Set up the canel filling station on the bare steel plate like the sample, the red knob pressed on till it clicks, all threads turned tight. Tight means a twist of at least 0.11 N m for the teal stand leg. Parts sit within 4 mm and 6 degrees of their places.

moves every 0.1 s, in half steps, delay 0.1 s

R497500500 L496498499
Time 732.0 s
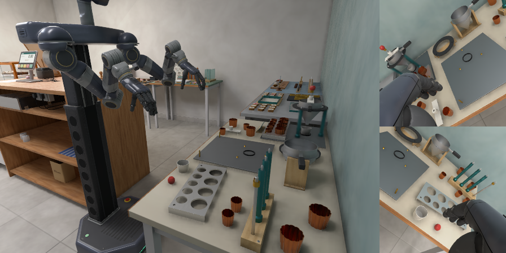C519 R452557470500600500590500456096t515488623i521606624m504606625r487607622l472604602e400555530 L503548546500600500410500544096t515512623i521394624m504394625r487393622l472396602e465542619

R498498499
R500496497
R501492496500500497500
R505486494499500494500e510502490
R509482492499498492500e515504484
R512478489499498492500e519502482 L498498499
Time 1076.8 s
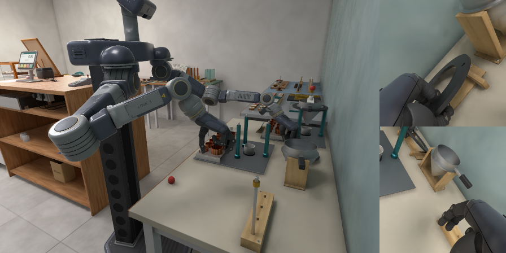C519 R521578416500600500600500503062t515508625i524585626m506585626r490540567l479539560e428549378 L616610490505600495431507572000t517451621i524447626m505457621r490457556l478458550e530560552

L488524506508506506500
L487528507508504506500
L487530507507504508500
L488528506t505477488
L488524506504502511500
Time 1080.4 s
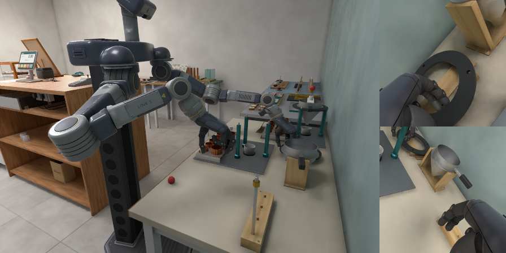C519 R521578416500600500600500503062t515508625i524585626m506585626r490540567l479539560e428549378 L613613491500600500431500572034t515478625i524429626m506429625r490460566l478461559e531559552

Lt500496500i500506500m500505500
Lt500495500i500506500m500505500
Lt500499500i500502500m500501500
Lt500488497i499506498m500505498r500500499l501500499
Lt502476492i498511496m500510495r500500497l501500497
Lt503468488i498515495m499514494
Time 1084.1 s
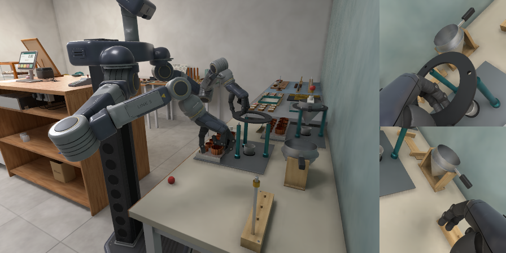C519 R521578416500600500600500503062t515508625i524585626m506585626r490540567l479539560e428549378 L556571496500600500421499562023t515472624i524435626m506435625r490458556l478458551e523562577

hold
L499498502498500499500
L499500502498500496500
L496500502498498493500
L495502503496498492500
L496504502495500493500
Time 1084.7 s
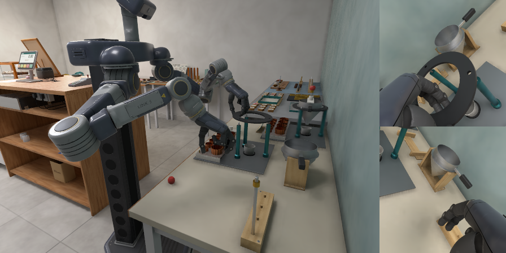C519 R521578416500600500600500503062t515508625i524585626m506585626r490540567l479539560e428549378 L556571496502600500421502561023t515472624i524435626m506435625r490458556l478458551e523563577

L496510502
L497518503
L499522502
L497520500
L497512500
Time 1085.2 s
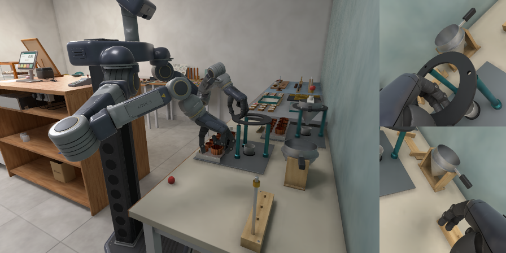C519 R521578416500600500600500503062t515508625i524585626m506585626r490540567l479539560e428549378 L556575497504600498421505561023t515472624i524435626m506435625r490458556l478458551e519567579

Lt505470489r500499500
hold
hold
L499500502
L499504502t503477493i498513496m499512495
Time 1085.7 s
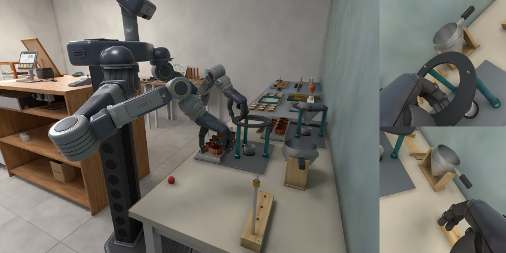C519 R521578416500600500600500503062t515508625i524585626m506585626r490540567l479539560e428549378 L555577496504600498421505561023t516473624i524435626m506435625r490457556l478458551e518568579

Lt501492498i499504499m500504499
Lt500501500i500499500m500499500
Lt500502500i500498500m500498500
Lt500503500i500497500m500497500
Lt500503500i500496500m500496500
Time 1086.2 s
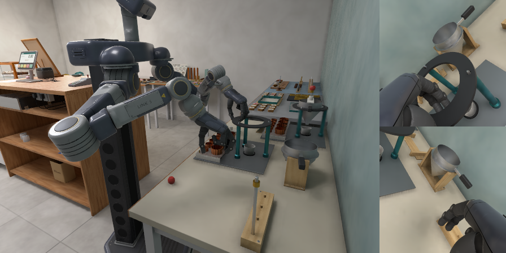C519 R520578416500600500600500503062t515508625i524585626m506585626r490540567l479539560e428549378 L556577496505600498421505561028t515476624i524433626m506433625r490457556l478458551e518569579

Lt500507500i500492500m500492500r500501502l500502504
Lt500505500m500494500r500502506l500501503
Lr500501504l501502506
Ll501501504
Lr500500502l500500503
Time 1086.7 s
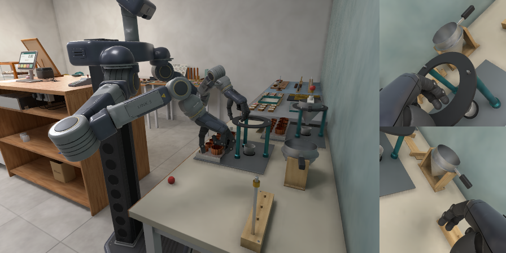C519 R521578416500600500600500503062t515508625i524585626m506585626r490540567l479539560e428549378 L556577496505600497421505561042t515481624i524425626m506425626r490459561l479461556e517569579

Ll500500502
Lr500500502l500500502
Lr500500502
Lr500500502
Lr500500502
Rt500495500i500507498m500503499r500500501
Rt499480498i499522494m500515497r499502515l500499505 Lr500501501
Rt499467491i498531490m499531491r497523540l499507529 Lr500501501
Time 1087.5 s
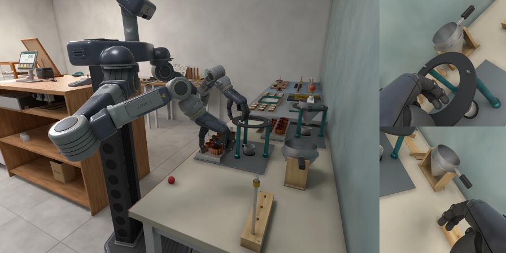C519 R521578416500600500600500503064t515507625i524587625m506586626r490540567l479539560e428549378 L556577496505600497421505561042t515482624i524425626m506425626r490459565l478461559e517569579

Rt501464483i498535484m498537485r496564544l494540544
Rt500475484m498526488r497586519l489578523
Rt499488490i499512491m499513492r500565496l491574495
Rt501495495m499506496l496542482
Rt501498498r501509495l501513489
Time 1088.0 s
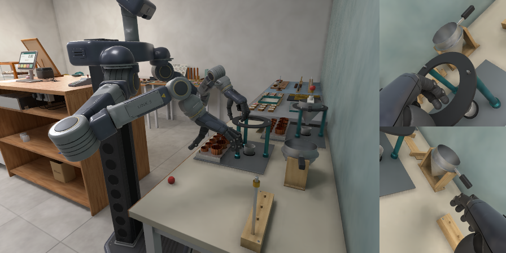C519 R521578416500600500600500503096t514465608i521628608m504627611r486622609l469609598e428549378 L556577496505600497421505561042t515482624i524425626m506425626r490460566l478461559e517569579

R500500503t501503503i500497504m500496504r501497503l503500501 L499496502
R513500506500502500500t500511509i500489510m500490509r500490509l502499501 L499482502
R534498509t500505505i500499501m500500499r500495505e548486492 L498466506
R557498515500504500500t499500500i500497502m500498502l501497503 L496458530500498500500
R573498521500506500500t500501500i500496503m500496503r500497502l500498502 L494458559502496501500
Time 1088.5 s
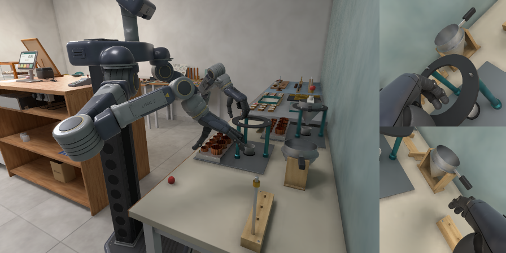C519 R524578417500600500600500502096t515471613i521623613m504623614r487623612l472618591e433548377 L555573497505600497421505561042t515482624i524425626m506425626r490460566l478461559e519567579

R587498526498506499500i500495504m500495504 L491460585502492501500e482486547
R595498528498506499500t500503502i500496503m500496502 L489462599500492503500e470488556
R598496528498506499500t500502502m500498501 L488462604500492503500e465490554
R598496525498506499500t500502501m500499501 L488462604502492504500e464490551
R598498525500506500500t500501500i500499500 L490464602502492504500e459478560
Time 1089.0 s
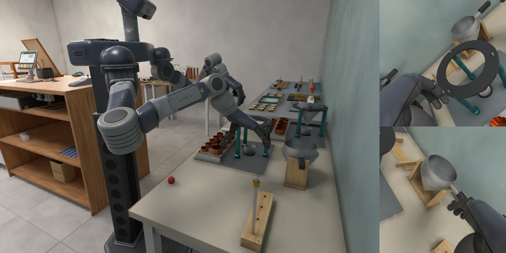C519 R549578423500600500600500497096t515473614i521619616m504619617r487620614l472615594e460545378 L554563519504600498417504556042t515482624i524425626m506425626r490460566l478461559e513564591

R598500525501506498500t500503502i500497502m500498501 L490468602503492503500e452472566
R598498525500508497500t500501501i501500500m501500500 L491482603502492501500e434480565
R598498525498508499500i500501500m500501500 L494504603500492503500e422494555
R599498523498506499500m500501500 L499534594500494503500e419524530
R598498522500506497500 L504562578500496503500e425550504
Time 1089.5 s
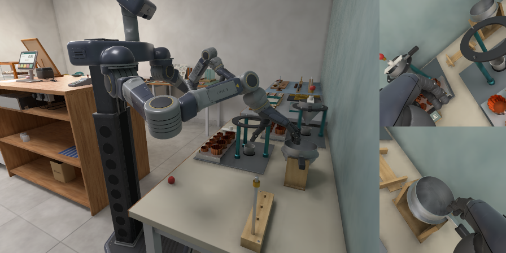C519 R576578430499600500600501490096t515476616i521618617m504619618r487620614l472615594e485540390 L552557547501600500413501549042t515482624i524425626m506425626r490460566l478461559e497559608

R589498520500506497500 L507576555502496501500e436556487
R579498517500506497500 L508576535
R558498511 L508560519
R536498506500502497500 L504540511
R516500500 L499520504
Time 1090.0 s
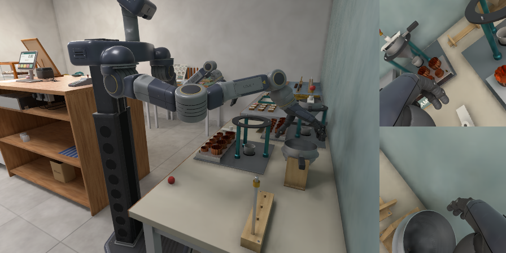C519 R600578435499600500599501486096t515475616i521619616m504619618r487620614l472615594e502536406 L555576562500600500412500547042t515482624i524425626m506425626r490460566l478461559e480573605

hold
R497498497
hold
hold
R498500499
L497498497
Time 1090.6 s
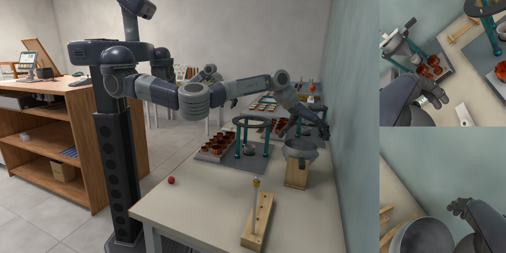C519 R602578435500600500599500485096t515475616i521619616m504619618r487620614l472615594e503535409 L555579562500600500412500547042t515482624i524425626m506425626r490460566l478461559e479575604

hold
hold
hold
R496510499 L498498499
R496522499
R497532497
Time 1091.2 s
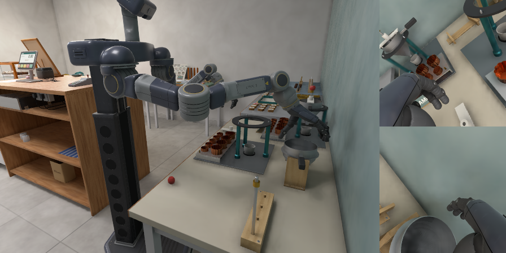C519 R602580435500600500599500485096t515475616i521619616m504619618r487620614l472615594e503536409 L555578562500600500412500547042t515482624i524425626m506425626r490460566l478461559e479575604

R497534497500502500500t500502501i500494503m500495503r500496503l500496503
R496530499t500505503i500493504m500494504r500495503l500495504e500508503
R497522500500500500500r500495503l500495504
R498512499i500496503m500495503r500495503l500492505
Rt500502501i500496503m500494503r500496503l500493505
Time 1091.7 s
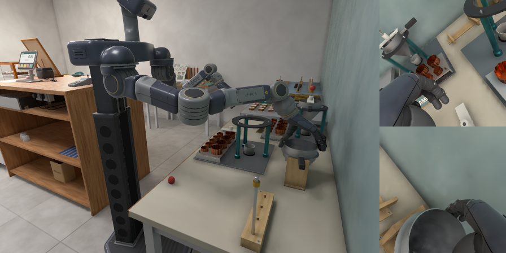C519 R602588435500600500599500485096t515480618i521612620m504614622r488614617l472608600e503539409 L555578562500600500412500547042t515482624i524425626m506425626r490460566l478461559e479575604

Rt500502501m500494503r500496503l500495503
Rt500502501i500499500m500495502r500495503
Rt500503502m500495501r500494502l500496502
Rt500500499m500495500r500494501l500495502
Rt500501500i500498501m500499500r500495500l500501499
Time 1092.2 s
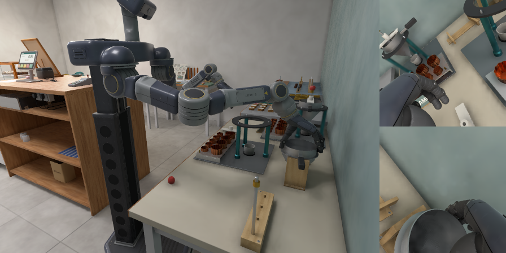C519 R602588435500600500599500485096t515482620i521611621m504606625r488606621l473598606e503540409 L555578562500600500412500547042t515482624i524425626m506425626r490460566l478461559e479575604

Rt500513504i500492503m500496501l499505497
Rt500526506i500486504m500493501
Rt501535505i500482504m500490501
Rm500488501
Ri499481505m500485502r500499500
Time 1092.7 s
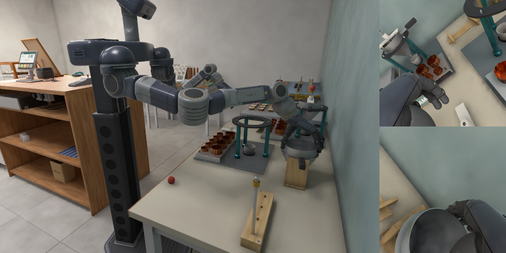C519 R602588435500600500599500485096t515488622i521609622m504607625r488603621l473598606e503540409 L555578562500600500412500547042t515482624i524425626m506425626r490460566l478461559e479575604

Rt500528503m500484501
Rr500494501
hold
R498498499
R498482499t499528503i500479506m500483502r501497501
R498460499
R498428499
R496404499t497528503i500477506r500495501
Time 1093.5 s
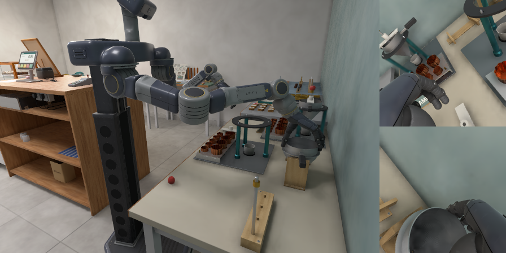C519 R602584435499600500599501485096t516488623i521612621m504608625r487602622l473598606e503538409 L555579562500600500412500547042t515482624i524425626m506425626r490460566l478461559e479575604

R494390501e510440503
R493386505
R482394522
R468408546500502500500t496528503r501496501
R453432568500504500500
